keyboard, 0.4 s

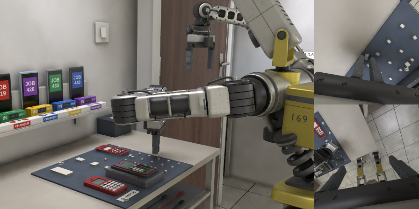R 169 134 1375, 0 100 0, 73 0 68, 110. L 5 430 1247, 0 100 0, -19 0 -98, 15. Base. Camera 466, 0 20 98, 100 -2 0

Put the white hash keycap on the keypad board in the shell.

L> f11
